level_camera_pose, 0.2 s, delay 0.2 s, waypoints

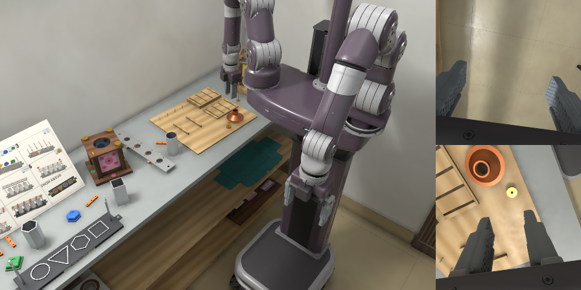R 48 913 1426, 0 100 0, 49 0 -87, 37. L 225 776 644, 0 100 0, 75 0 -66, 94. Base. Camera 1108, -1 65 76, 100 1 0
R512728607500600500549500413037 L556694411500600500575500434094 B500500500

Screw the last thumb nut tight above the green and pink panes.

R512743607500600500549500413037 L557694411500600500575500434094
